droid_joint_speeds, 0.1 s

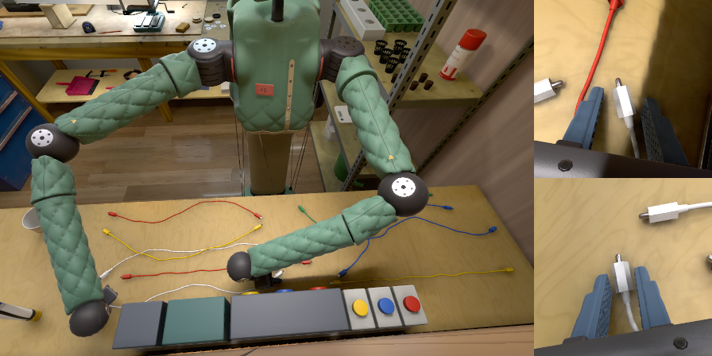R joints 84 56 -112 77 -103 94 -25, 764 -644 981, -38 -44 -82, -76 65 0, 24. L joints 86 9 -115 88 -96 99 -2, 713 -27 979, -6 57 -82, 99 11 0, 38. Torso joints 886. Base. Camera 928 -90 1909, -57 4 -82, 5 100 2

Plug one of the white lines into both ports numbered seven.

[-0.02, -0.01, 0.00, -0.01, 0.00, -0.01, 0.00, 0.78, -0.01, 0.01, -0.01, -0.03, -0.01, -0.01, -0.03, 0.66, 0.000, 0.000, 0.000, 0.00]
